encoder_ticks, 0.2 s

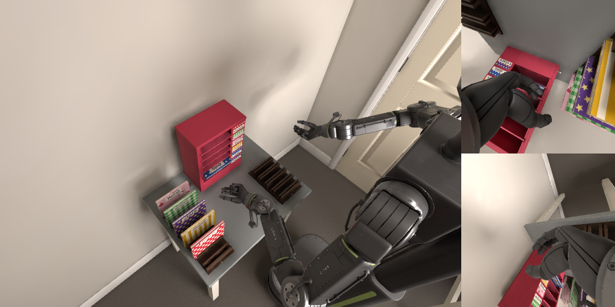R joints 26 57 -65 112 -12 -31 -112, 525 -179 232, 89 42 14, 16 0 -99, 29, tips 13 18 105, 20 61 106, 5 60 105, -8 33 55, -18 32 50. L joints -5 36 -29 105 -35 -41 -44, 505 296 169, 77 63 -4, -49 64 59, 39, tips 13 -14 105, 20 -65 106, 5 -65 105, -8 -34 55, -18 -33 50. Torso joints 854. Base. Camera 147 619 1076, 43 -42 -80, -67 -75 4
2349,2693,1308,3326,1916,1690,770,29,13,18,105,20,61,106,5,60,105,-8,33,55,-18,32,50,1996,2461,1723,3241,1651,1585,1545,39,13,-14,105,20,-65,106,5,-65,105,-8,-34,55,-18,-33,50,854,0,0,2048

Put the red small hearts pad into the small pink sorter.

2350,2692,1307,3326,1917,1689,770,29,13,19,104,20,61,105,5,60,105,-8,33,55,-18,32,50,1921,2412,1892,3343,1810,1459,1715,39,13,-15,105,20,-66,106,5,-65,105,-8,-34,55,-18,-33,49,854,0,0,2048
